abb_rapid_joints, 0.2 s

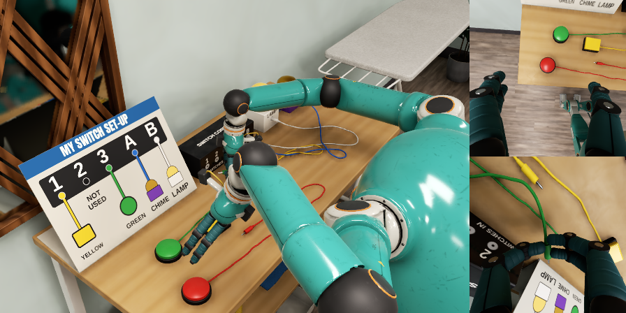R joints 105 34 -62 80 79 -92 -75, 563 7 842, 6 8 -100, -78 62 0, 3, tips 0 -12 129, 12 7 130, -12 10 130. L joints 95 142 -44 144 -61 69 -52, 326 350 1024, 40 1 -92, 1 -100 -1, 126, tips 0 75 145, 12 -74 147, -12 -74 147. Torso joints 381. Base. Camera -132 873 1725, 49 -63 -60, -79 -61 -1
T_ROB_R: MoveAbsJ [104.7,33.8,-62.4,80.0,79.2,-92.0,-74.6], vmax, fine, tool0;
T_ROB_R: g_MoveTo 3.2;
T_ROB_R: Set_thumb [0.0,-11.8,128.5];
T_ROB_R: Set_index [11.5,6.9,130.2];
T_ROB_R: Set_middle [-11.5,10.1,130.4];
T_ROB_L: MoveAbsJ [95.3,141.8,-44.0,144.4,-61.2,69.3,-52.5], vmax, fine, tool0;
T_ROB_L: g_MoveTo 126.1;
T_ROB_L: Set_thumb [0.0,75.1,145.4];
T_ROB_L: Set_index [11.5,-74.1,146.5];
T_ROB_L: Set_middle [-11.5,-74.1,146.5];
Set_torso [380.7];
Set_base [0.0,0.0,0.0];

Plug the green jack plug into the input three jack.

T_ROB_R: MoveAbsJ [103.2,36.8,-61.5,82.1,78.5,-92.9,-60.4], vmax, fine, tool0;
T_ROB_R: g_MoveTo 0.0;
T_ROB_R: Set_thumb [0.0,2.3,119.2];
T_ROB_R: Set_index [11.5,-4.9,123.3];
T_ROB_R: Set_middle [-11.5,-1.9,123.3];
T_ROB_L: MoveAbsJ [95.2,141.7,-43.9,144.5,-61.3,69.3,-52.3], vmax, fine, tool0;
Set_base [0.1,0.0,0.0];
